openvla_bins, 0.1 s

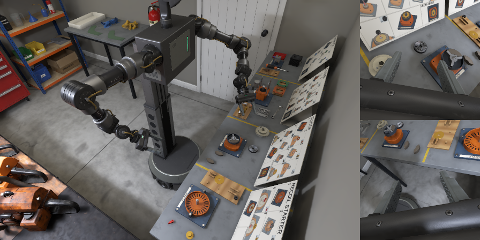R -114 136 1146, 85 37 38, -5 78 -63, 71. L 429 -46 1320, 20 96 -17, -98 19 -10, 66. Base. Camera 1100, -6 -70 -71

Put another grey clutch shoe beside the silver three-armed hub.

144 129 134 126 118 118 165 128 128 128 128 128 128 154 128 128 128
